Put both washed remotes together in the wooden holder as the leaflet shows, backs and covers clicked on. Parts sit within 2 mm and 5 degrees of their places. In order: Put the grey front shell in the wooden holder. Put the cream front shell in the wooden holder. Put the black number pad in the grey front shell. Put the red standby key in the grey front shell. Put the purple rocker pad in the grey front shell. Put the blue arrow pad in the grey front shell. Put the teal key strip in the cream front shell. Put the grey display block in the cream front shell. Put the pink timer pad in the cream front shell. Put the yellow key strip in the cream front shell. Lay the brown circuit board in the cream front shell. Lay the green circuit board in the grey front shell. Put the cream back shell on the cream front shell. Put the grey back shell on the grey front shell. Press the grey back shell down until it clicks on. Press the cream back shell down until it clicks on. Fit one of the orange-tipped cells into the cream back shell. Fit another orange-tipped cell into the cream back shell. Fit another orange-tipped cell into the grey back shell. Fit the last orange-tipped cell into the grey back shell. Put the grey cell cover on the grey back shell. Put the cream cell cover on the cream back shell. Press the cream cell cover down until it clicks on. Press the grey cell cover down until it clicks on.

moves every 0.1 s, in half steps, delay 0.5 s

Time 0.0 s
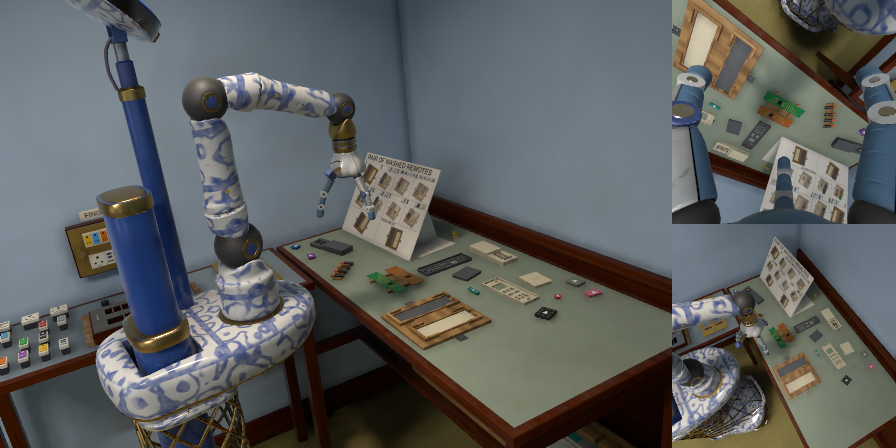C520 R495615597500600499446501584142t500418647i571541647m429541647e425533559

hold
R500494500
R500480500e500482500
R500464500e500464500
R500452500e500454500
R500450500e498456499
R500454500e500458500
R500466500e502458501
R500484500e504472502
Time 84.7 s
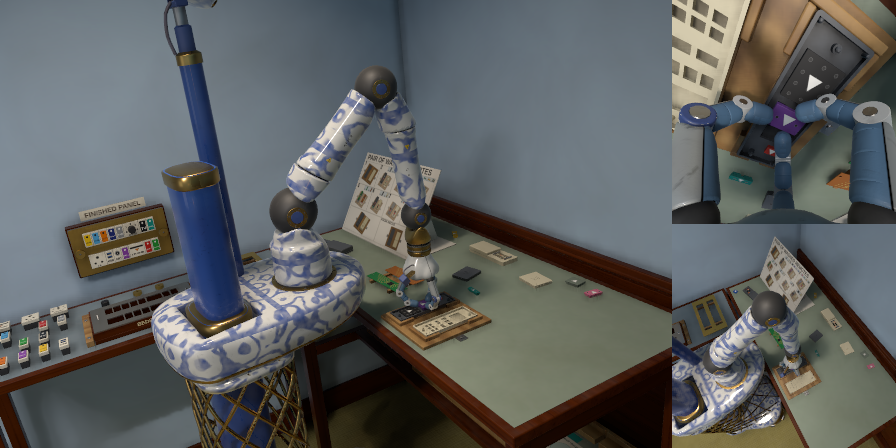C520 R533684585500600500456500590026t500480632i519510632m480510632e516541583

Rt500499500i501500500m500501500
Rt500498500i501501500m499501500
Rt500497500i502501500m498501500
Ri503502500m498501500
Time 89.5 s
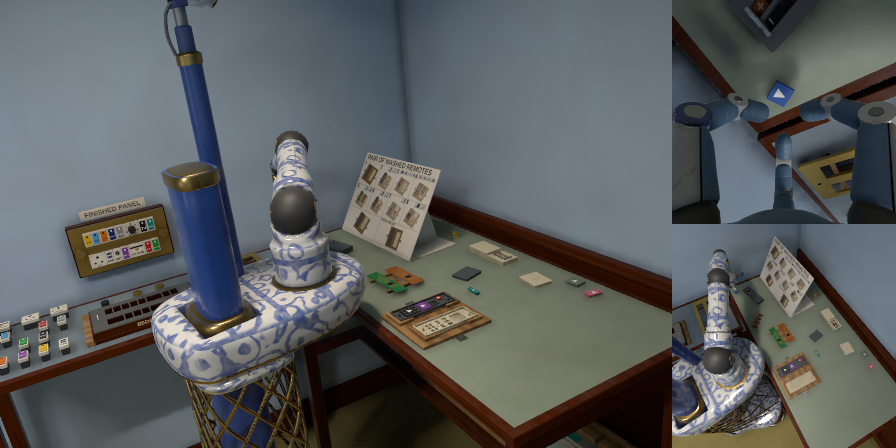C520 R438677726500600499447499415034t500475632i522512633m478512632e456583652

R504550500
R503542499
R502528501
R500514500
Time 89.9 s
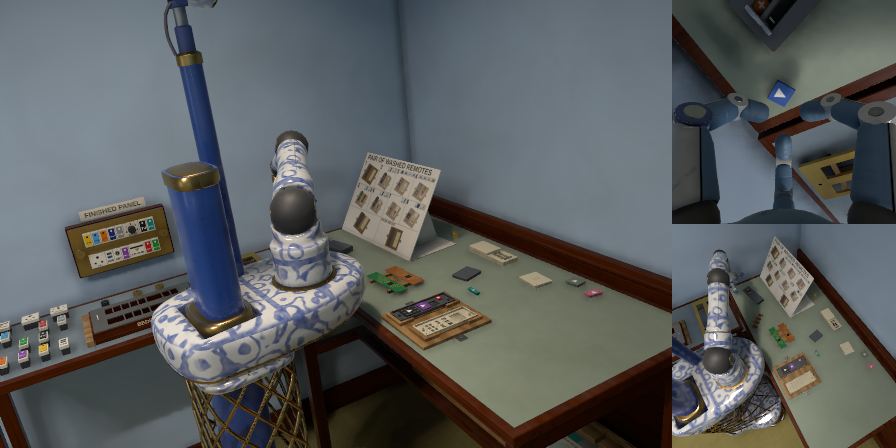C520 R439678726499600500447500415034t500475632i522512633m478512632e456585652

hold
hold
Rt500502500i497499500m503499500
Rt500505500i495498500m504498500
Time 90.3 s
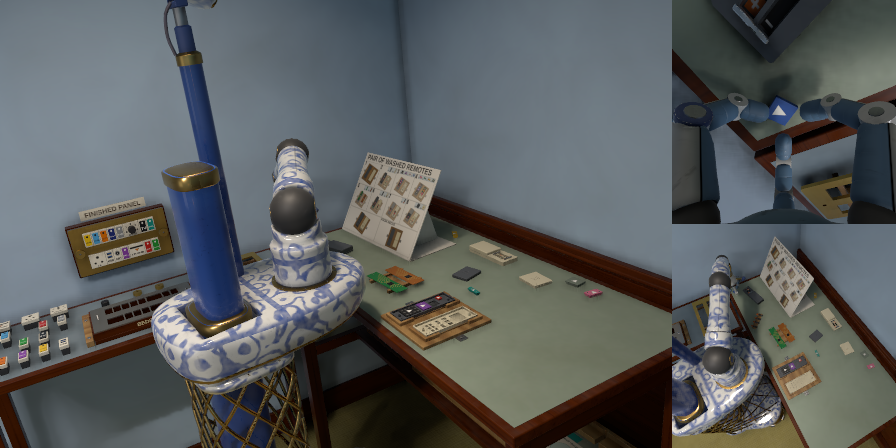C520 R439687726500600500447500415034t500475632i522512633m478512632e456590653

Rm504498500
Ri496497500m504498500
Rt500499500i499499499m501500499
Rt500501498i496498497m504498497
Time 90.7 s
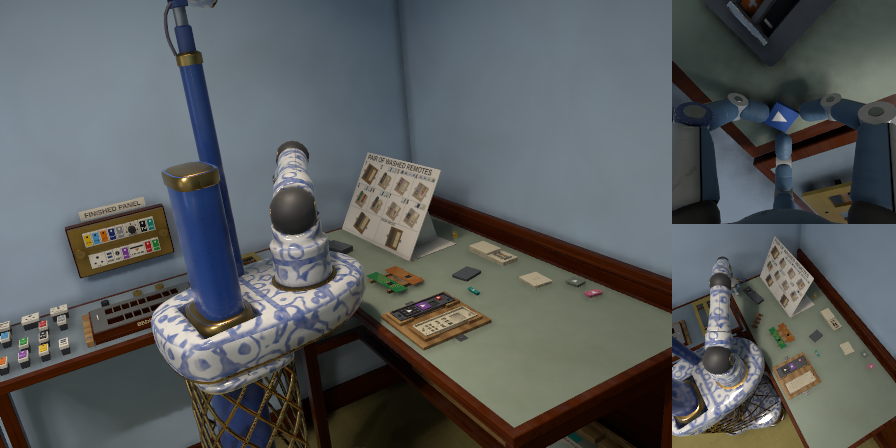C520 R439688726500600500447500415033t500476632i522512633m478512632e456591654

hold
Rm504498498
hold
hold
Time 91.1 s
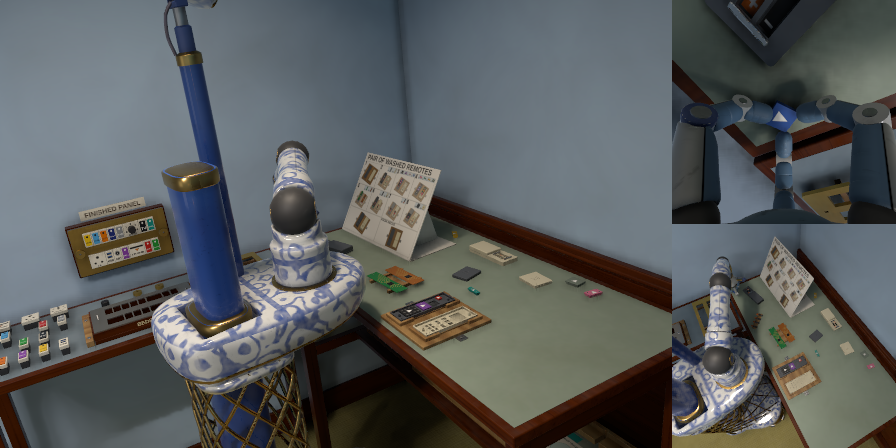C520 R439688726500600500447500415027t500479633i519511633m481511633e456591653

hold
R500498500
hold
R500496500
R500494500
R500488500
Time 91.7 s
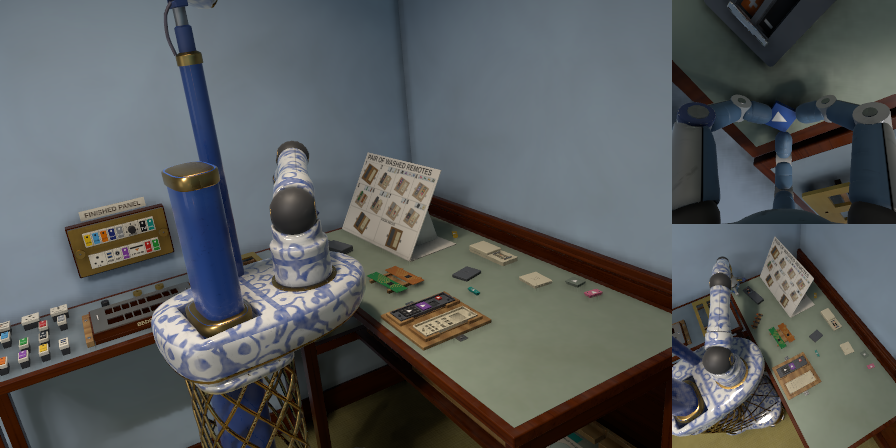C520 R439688726500600500447500415027t500478632i519510632m481511632e456591654

R500482500
R501480498
R501482498
R500488500
R500494500
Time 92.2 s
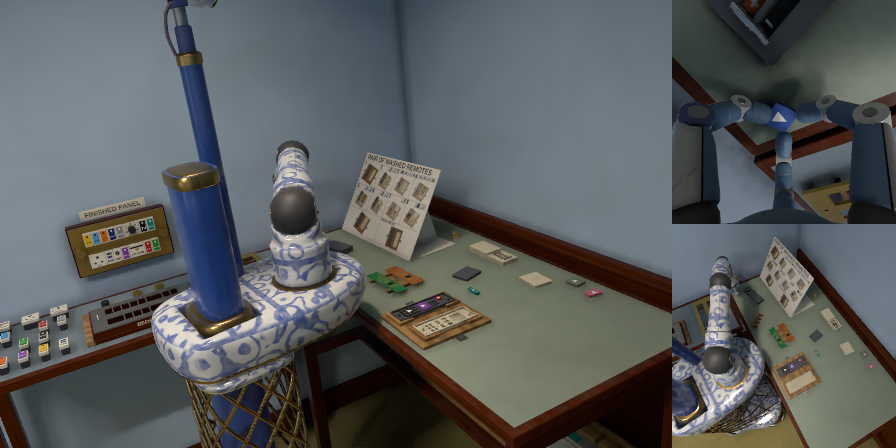C520 R439687726500600500447500415027t500478632i519510632m481511632e456590653

hold
hold
R502490496500508500500
R505480493500518500500
